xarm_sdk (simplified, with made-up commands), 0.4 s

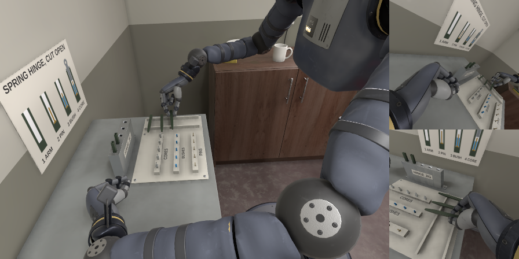R 484 -220 38, 2 48 -88, 100 -1 2, 0, tips 15 37 125, 16 58 126, 7 44 69, -10 41 61, -21 40 55. L 592 138 67, -37 -86 -34, -92 40 0, 0, tips 14 -41 124, 21 -51 125, 4 -49 125, -12 -51 122, -28 -53 110. Base. Camera 436 547 499, -4 -81 -58, -100 7 -3
right.set_servo_cartesian([483.5, -219.5, 37.7, 178.7, -28.9, 90.0])
right.set_gripper_position(0)
right.move_thumb(14.8, 37.0, 124.9)
right.move_index(15.9, 58.1, 126.2)
right.move_middle(6.7, 44.0, 68.9)
right.move_ring(-9.9, 41.2, 60.7)
right.move_little(-21.0, 40.2, 54.8)
left.set_servo_cartesian([591.6, 138.2, 66.5, -180.0, -69.9, -113.4])
left.set_gripper_position(0)
left.move_thumb(14.4, -41.3, 123.6)
left.move_index(21.0, -51.0, 125.4)
left.move_middle(3.8, -49.4, 124.7)
left.move_ring(-12.3, -50.9, 121.8)
left.move_little(-27.6, -53.1, 109.6)
base.move(0.0, 0.0, 0.0)

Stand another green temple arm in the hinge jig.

right.set_servo_cartesian([502.3, -192.7, 79.0, 168.6, -16.6, 104.7])
right.move_thumb(15.2, 42.6, 123.5)
right.move_index(16.7, 52.5, 124.6)
right.move_middle(6.7, 43.9, 68.7)
right.move_ring(-10.0, 41.3, 60.6)
right.move_little(-20.6, 40.2, 54.6)
left.set_servo_cartesian([591.6, 138.4, 66.5, -180.0, -69.9, -113.4])
left.move_thumb(14.6, -43.5, 122.9)
left.move_index(21.5, -48.3, 124.2)
left.move_middle(3.9, -49.3, 123.9)
left.move_ring(-12.3, -51.2, 121.7)
left.move_little(-27.5, -53.5, 109.6)
base.move(0.1, 0.0, 0.0)
